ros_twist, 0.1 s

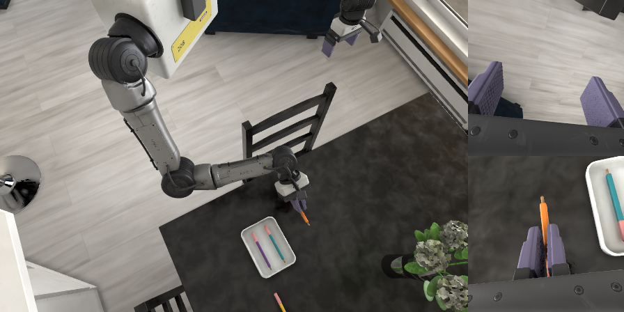R 596 -239 827, 65 -44 -62, -56 -83 0, 8. L 475 278 986, 5 -12 -99, -48 -87 8, 94. Base. Camera 490 -503 1774, -16 31 -94, 88 48 1

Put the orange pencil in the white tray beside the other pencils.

right_twist: {linear: {x: -0.039, y: -0.219, z: -0.004}, angular: {x: 0.00, y: 0.00, z: 0.00}}
right_gripper: {position: 0.000}
left_twist: {linear: {x: 0.000, y: 0.000, z: 0.000}, angular: {x: 0.00, y: 0.00, z: 0.00}}
left_gripper: {position: 0.094}
cmd_vel: {linear: {x: 0.000, y: 0.000}, angular: {z: 0.00}}
